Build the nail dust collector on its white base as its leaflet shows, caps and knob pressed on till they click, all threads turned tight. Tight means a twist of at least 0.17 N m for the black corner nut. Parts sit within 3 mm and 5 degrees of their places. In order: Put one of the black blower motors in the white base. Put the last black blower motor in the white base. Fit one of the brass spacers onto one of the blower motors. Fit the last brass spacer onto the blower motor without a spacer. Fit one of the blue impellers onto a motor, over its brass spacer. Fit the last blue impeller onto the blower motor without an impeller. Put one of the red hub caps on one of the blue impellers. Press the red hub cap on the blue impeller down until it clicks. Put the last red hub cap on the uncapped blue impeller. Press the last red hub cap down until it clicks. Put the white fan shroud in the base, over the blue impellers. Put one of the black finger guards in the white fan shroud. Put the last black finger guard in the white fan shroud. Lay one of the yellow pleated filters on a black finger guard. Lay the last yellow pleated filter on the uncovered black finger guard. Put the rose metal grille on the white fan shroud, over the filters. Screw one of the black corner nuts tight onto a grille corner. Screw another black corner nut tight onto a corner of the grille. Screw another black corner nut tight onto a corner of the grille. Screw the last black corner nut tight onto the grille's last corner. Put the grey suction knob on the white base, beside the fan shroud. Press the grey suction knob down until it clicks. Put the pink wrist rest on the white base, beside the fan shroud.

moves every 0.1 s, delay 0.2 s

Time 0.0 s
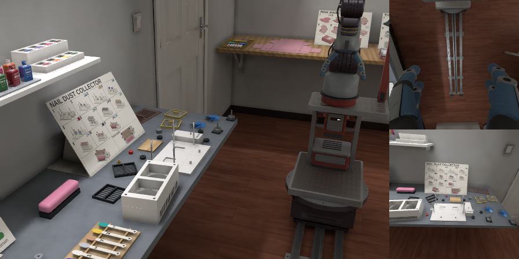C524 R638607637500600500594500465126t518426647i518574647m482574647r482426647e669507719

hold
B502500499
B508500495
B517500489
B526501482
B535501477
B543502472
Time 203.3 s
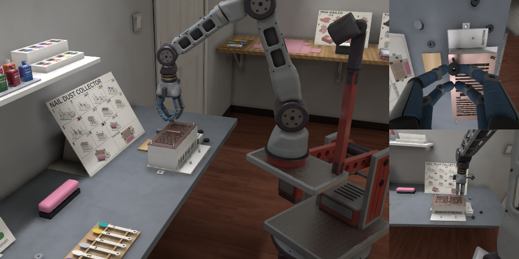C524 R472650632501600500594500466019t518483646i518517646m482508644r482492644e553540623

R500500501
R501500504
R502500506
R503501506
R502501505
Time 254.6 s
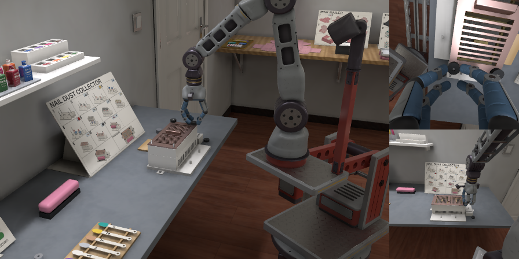C524 R497654636501600500404501526020t518482647i518518646m482514645r482485645e570535622

R505500492501562500500t500507498i500494498m500496499r500504499
R503500491500563500500t500510497i500490497m500493497r500508498
R501500491500562500500
R499500491500562500500t500508497i500492498m500498499r500502499
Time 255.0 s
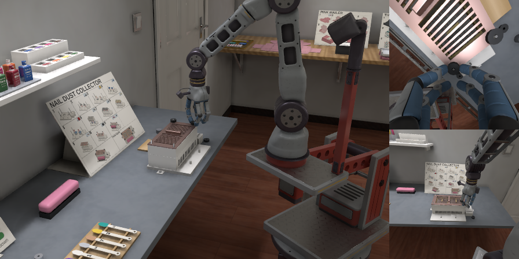C524 R500654634500600500457500590020t518482647i518518646m482512645r482487645e573535621

R497500491501562500500t501506498i500495499m500503501r500497501
R495500491501563500500t501505498i500497499m500505502r500495502
R493500493501563500500t501504499i500498499m500505502r500494502
R492500495500561500500t500503499i500499500m500504502
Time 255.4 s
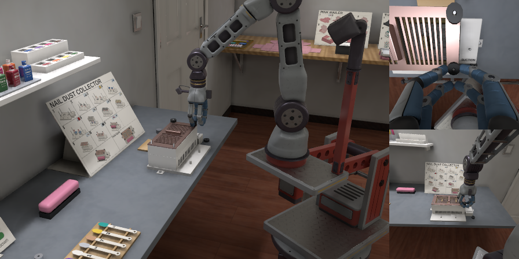C524 R500654630500600500539500592019t518482647i518517646m482508643r482491644e574535620

R492500497500556500500m500504501r500496501
R493500498500547500500
R496500499500529500500i500497499m500501500r500499500
R498500500500512500500t501505498i500495498m500498499r500502499
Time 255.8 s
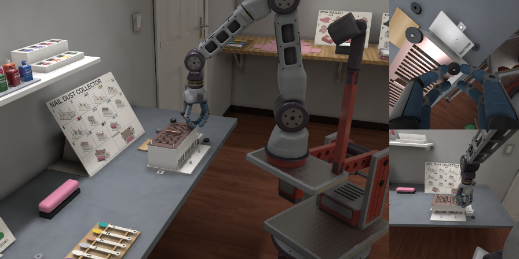C524 R497654628500600500594500533021t518482647i518519647m482514646r482485646e572535620

Rt501506498i500493498m500496499r500504499
Rt500507497i500492497m500495498r500505498
Rt500508497i500491497m500495498r500505498
R501500500500497500500t500504499i500495499m500499500r500501500
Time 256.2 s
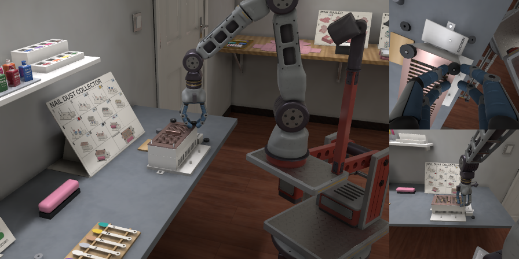C524 R496654627500600500600500508020t518483647i518518647m482513645r482486645e571535620

R502500500500491500500t500499500i500501500m500503501r500497501
R503499501500479500500m500504501r500496501
R505498502500465500500t500499500i500501500m500504501r500496501
R507497503500452500500t500499500i500501500
